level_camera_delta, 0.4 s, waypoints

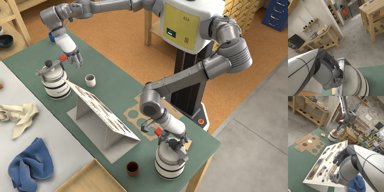R -335 863 926, 1 100 0, 63 -1 -78, 35, tips 14 26 134, 25 77 136, 7 76 136, -11 43 71. L 121 947 528, 0 100 0, -95 0 30, 31, tips 14 -25 134, 26 -72 135, 6 -73 135, -11 -45 62. Base. Camera 2046, 0 77 64, 100 0 0

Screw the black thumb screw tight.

R500500501500500500499t500500500i501501500r500500499 L501500500499596501485t503466488i498518494m500518493r500499499 B500500500
